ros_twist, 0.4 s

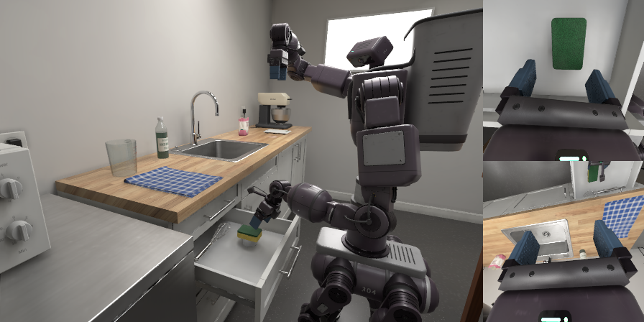R 458 36 710, 0 0 -100, 0 100 0, 94. L 443 249 123, 45 5 -89, -15 -98 -13, 86. Camera 111 1136 643, 41 -87 -26, -90 -43 1

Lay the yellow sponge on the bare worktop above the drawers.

right_twist: {linear: {x: 0.000, y: 0.000, z: 0.000}, angular: {x: 0.00, y: 0.00, z: 0.00}}
right_gripper: {position: 0.094}
left_twist: {linear: {x: 0.074, y: -0.027, z: -0.020}, angular: {x: -0.22, y: 0.09, z: 0.30}}
left_gripper: {position: 0.086}
